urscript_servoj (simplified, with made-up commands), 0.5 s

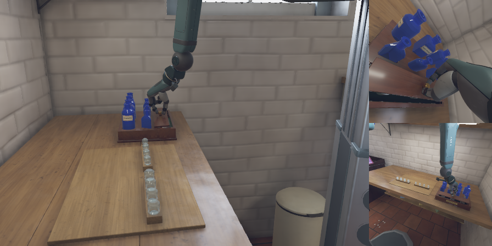R joints 25 85 85 -30 -27, 569 -239 874, -2 -29 -96, 100 -7 0, 5, tips 16 32 124, 16 60 125, 7 45 63. Torso joints 947. Camera 145 840 1159, 28 -92 -28, -96 -29 0
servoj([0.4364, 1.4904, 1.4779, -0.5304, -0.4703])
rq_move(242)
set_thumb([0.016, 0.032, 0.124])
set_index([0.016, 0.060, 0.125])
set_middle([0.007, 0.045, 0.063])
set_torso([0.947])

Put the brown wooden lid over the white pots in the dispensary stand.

servoj([0.4330, 1.5062, 1.4775, -0.5463, -0.4678])
rq_move(255)
set_thumb([0.017, 0.042, 0.121])
set_index([0.017, 0.050, 0.122])
